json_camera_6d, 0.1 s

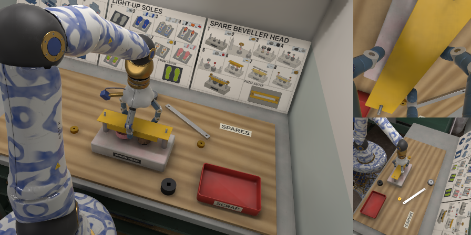R -123 17 854, -13 73 67, 25 -63 74, 90, tips 0 -53 147, 46 26 146, -46 26 146. Base. Camera 721, 13 -73 -67
{"arm": {"position": [-0.123, 0.017, 0.854], "rotation": [-0.960, -0.262, 0.098, 0.247, -0.628, 0.738], "gripper": 0.090, "thumb": [0.000, -0.053, 0.147], "index": [0.046, 0.026, 0.146], "middle": [-0.046, 0.026, 0.146]}, "base": [0.000, 0.000, 0.000]}

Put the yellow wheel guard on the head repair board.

{"arm": {"position": [-0.124, 0.017, 0.854], "rotation": [-0.960, -0.262, 0.098, 0.247, -0.629, 0.737], "gripper": 0.086, "thumb": [0.000, -0.050, 0.147], "index": [0.042, 0.025, 0.146], "middle": [-0.042, 0.024, 0.146]}, "base": [0.000, 0.000, 0.000]}
